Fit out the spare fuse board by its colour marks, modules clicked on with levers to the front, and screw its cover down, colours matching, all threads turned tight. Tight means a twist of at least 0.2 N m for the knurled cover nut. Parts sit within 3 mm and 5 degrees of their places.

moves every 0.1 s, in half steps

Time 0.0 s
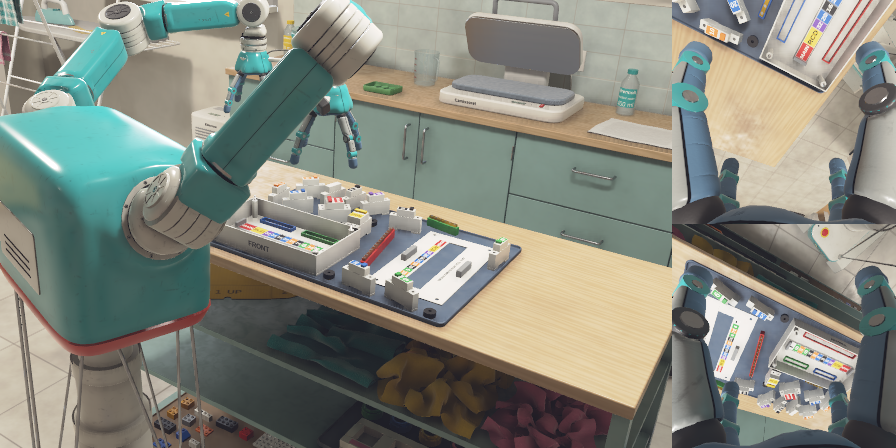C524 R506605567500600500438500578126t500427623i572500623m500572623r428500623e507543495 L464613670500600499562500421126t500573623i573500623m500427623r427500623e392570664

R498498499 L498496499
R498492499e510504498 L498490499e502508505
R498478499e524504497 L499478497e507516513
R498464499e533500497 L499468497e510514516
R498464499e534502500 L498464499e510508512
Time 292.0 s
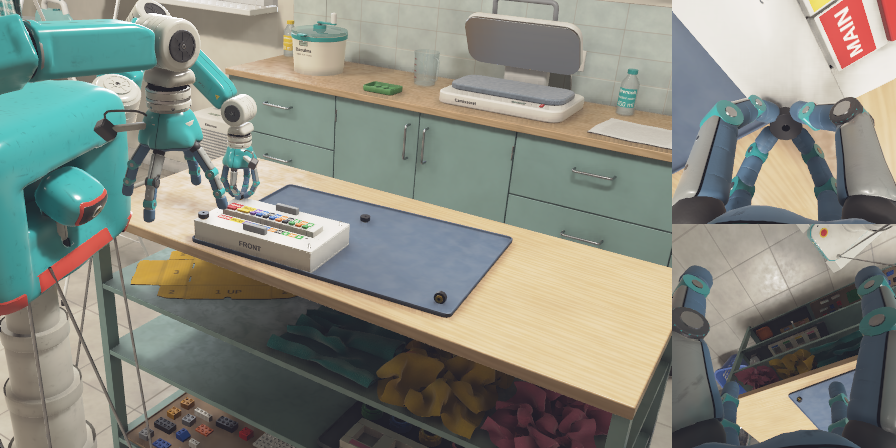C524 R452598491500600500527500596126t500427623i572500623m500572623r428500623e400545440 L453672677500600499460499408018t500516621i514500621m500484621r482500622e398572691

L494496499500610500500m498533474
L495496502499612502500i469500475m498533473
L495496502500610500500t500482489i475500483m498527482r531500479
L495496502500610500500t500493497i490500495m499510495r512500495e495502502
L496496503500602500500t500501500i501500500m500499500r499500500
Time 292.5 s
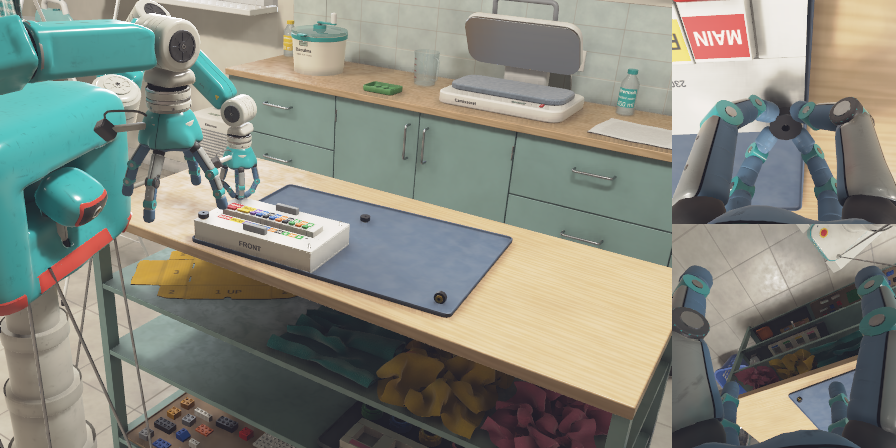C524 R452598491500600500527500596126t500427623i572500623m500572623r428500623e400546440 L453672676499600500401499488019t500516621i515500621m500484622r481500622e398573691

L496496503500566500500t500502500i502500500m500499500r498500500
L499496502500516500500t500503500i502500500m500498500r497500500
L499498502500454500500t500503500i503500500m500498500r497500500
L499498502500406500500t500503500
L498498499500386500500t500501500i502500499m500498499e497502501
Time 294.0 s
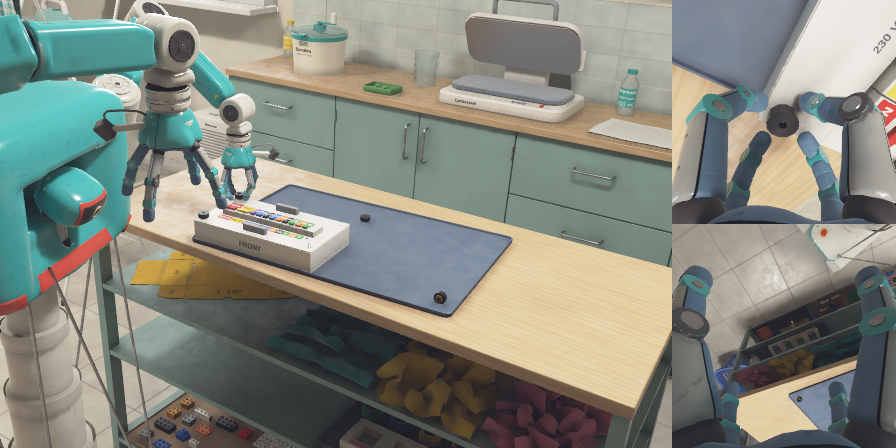C524 R451598491500600500527500596126t500427623i572500623m500572623r428500623e400546440 L453671677501600499576499435037t500526623i526500623m500475623r474500623e398572691

L497498501500382500500
L500498500500380500500e500502500
L500498500500382500500
L500498500500382500500
L498498499500382500500
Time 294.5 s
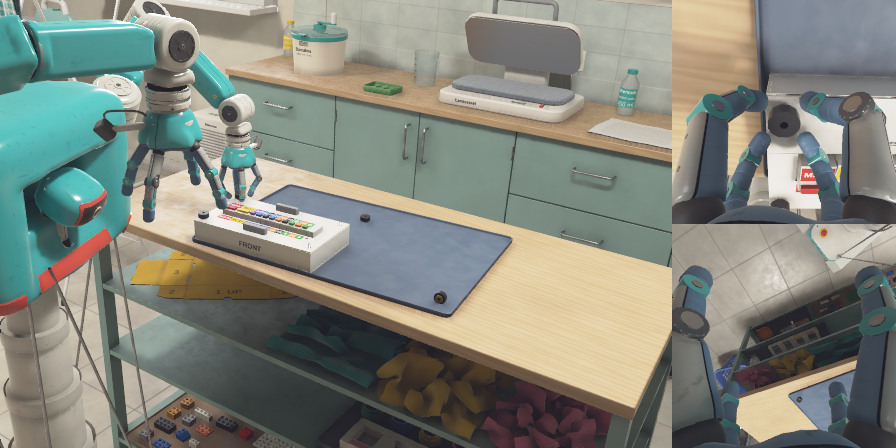C524 R451598491500600500527500596126t500427623i572500623m500572623r428500623e400546440 L453671677501600500592499540038t500526623i526500623m500474623r474500623e398571690

L498496499500382500500e502502501
L497498501499380502500
L500498500499380502500
L500498500500382500500e502502501
L500498500500382500500
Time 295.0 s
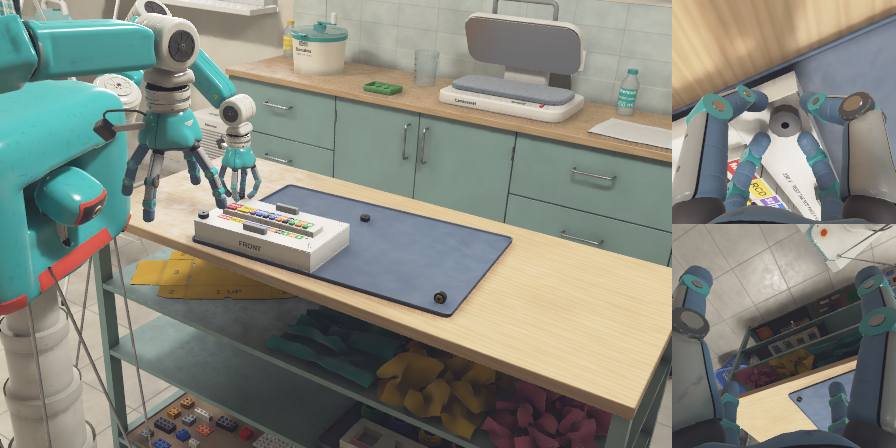C524 R451598491500600500527500596126t500427623i572500623m500572623r428500623e400545440 L453671677500600501504499600038t500526623i526500623m500474623r474500623e399571690

L500498500500382500500t500496500i495500500m500504500r504500500
L500498500500380500500t500490500i494500500m500510500r510500500
L500498500500388500500t500494500e500502500
L497496501500430500500t500495500i494500500m500505500r505500500
L497496501500474500500t500499499i498500499
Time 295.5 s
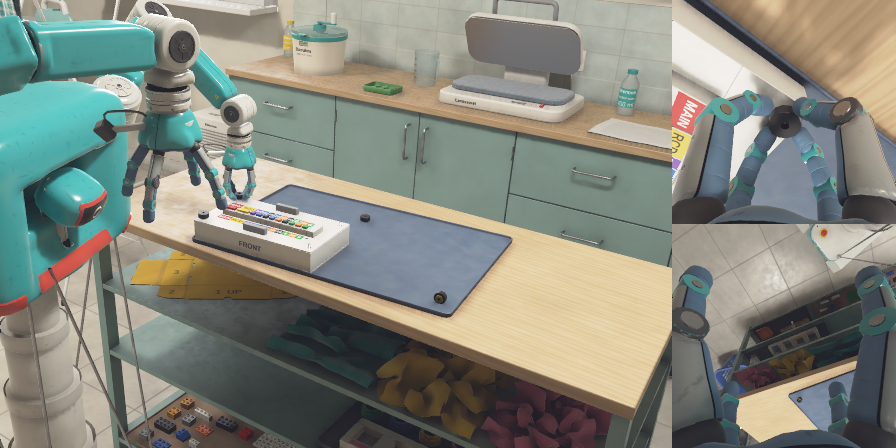C524 R451599491500600500527500596126t500427623i572500623m500572623r428500623e400546440 L453671677499600501420499560024t500519623i520500624m500482623r481500624e399571690

Lt500489495i484500492m500515492r516500492
Lt500484491i477500486m500523486r523500486
Lt500487493i482500490m500520489r520500488
Lt500486492i480500489m500522487r523500486
L498496499500508500500t500482489i476500484m500527482r527500482
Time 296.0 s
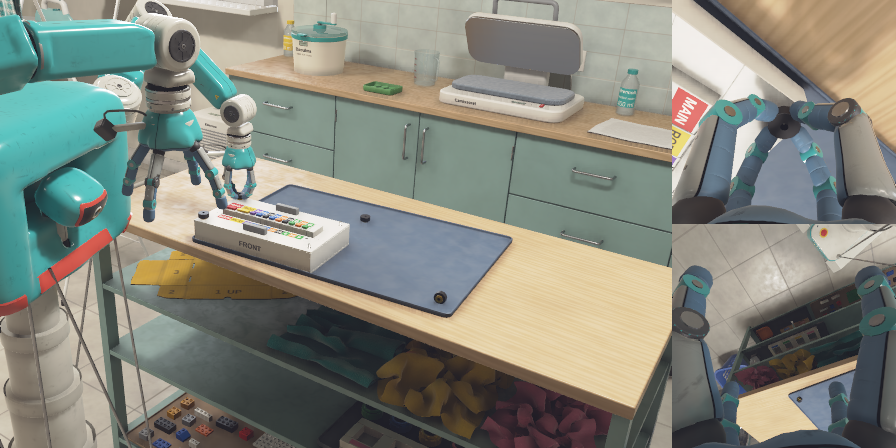C524 R451598491500600500527500596126t500427623i572500623m500572623r428500623e400546440 L453672677499600501419499558019t500516622i515500621m500483622r483500622e399571690

L498496499500550500500
L498496499500594500500i476500484
L498496499500614500500
L498496499500618500500t500481488i474500483m500528481r529500480e494506503
L498496499500618500500t500478486i471500479m500531477r532500476
